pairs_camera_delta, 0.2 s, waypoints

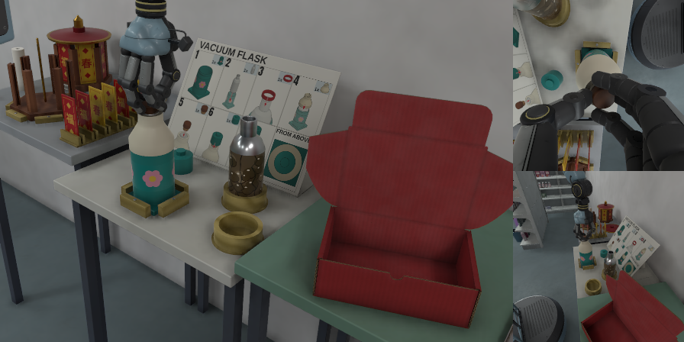R -221 -149 1140, -8 89 44, -60 31 -74, 27, tips 0 -19 174, 30 -1 173, 0 31 180, -30 0 173. Camera 622, 6 -88 -47

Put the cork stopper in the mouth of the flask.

position x=+0 y=+0 z=+0 rotation rx=+0.1 ry=+0.0 rz=-0.1 grip=-15 thumb thumb_x=+0 thumb_y=+15 thumb_z=-6 index index_x=+0 index_y=+0 index_z=+0 middle middle_x=+0 middle_y=-23 middle_z=-7 ring ring_x=+0 ring_y=-1 ring_z=+0
